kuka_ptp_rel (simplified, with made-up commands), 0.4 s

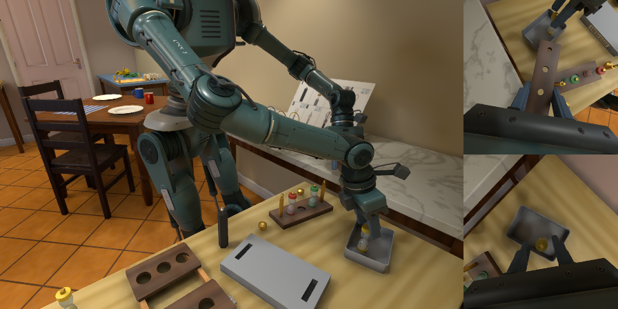R joints 53 17 -77 55 -123 50 5, 587 -99 80, 30 19 -93, 58 -82 2, 44. L joints 48 35 -74 87 -116 52 -16, 494 93 131, 21 -41 -88, -89 -46 0, 40. Torso joints 464. Base. Camera 550 -672 483, -46 79 -41, 86 51 -1

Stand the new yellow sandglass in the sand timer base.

R: PTP_REL {A1 -0.70, A2 13.72, A3 0.61, A4 21.47, A5 -2.00, A6 5.81, A7 8.49}
R: GRIP(50.1)
L: GRIP(30.0)
